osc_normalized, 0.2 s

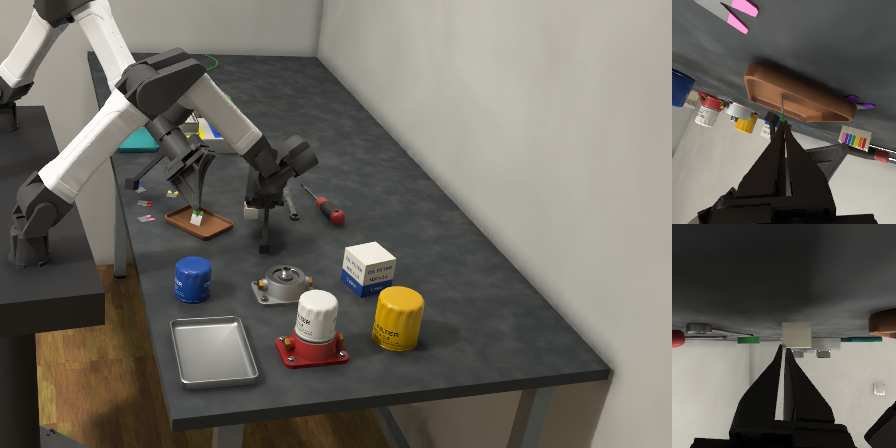R 533 -120 31, 19 85 -49, -96 27 9, 4. L 397 -115 41, 43 -72 -55, 60 68 -41, 1. Camera -40 -1645 843, 40 80 -46, 91 -39 12

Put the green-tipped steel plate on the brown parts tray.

[0.000, 0.000, 0.000, 0.000, 0.000, 0.000, 0.50, 0.002, -0.002, 0.002, 0.000, 0.000, 0.000, -0.15]
